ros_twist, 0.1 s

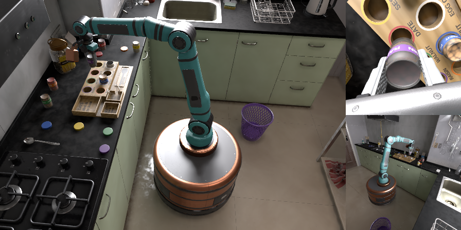R 161 688 955, 1 -1 -100, -38 -92 0, 45. Base. Camera -1121 21 1953, 68 9 -73, 15 -99 2

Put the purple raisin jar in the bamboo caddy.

twist: {linear: {x: -0.272, y: -0.018, z: -0.017}, angular: {x: -0.01, y: -0.03, z: 0.31}}
gripper: {position: 0.044}
cmd_vel: {linear: {x: 0.000, y: 0.000}, angular: {z: 0.00}}
